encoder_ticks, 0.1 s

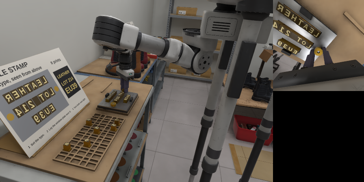R joints -41 107 103 131 85 69 -137, 575 -134 56, -1 0 -100, 76 -65 -1, 27. Torso joints 677. Base. Camera 264 805 502, 23 -88 -42, -96 -28 6
1584,3265,3222,3537,3013,2837,492,27,677,0,0,2048

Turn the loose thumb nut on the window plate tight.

1583,3255,3217,3537,3020,2848,808,15,677,0,0,2048
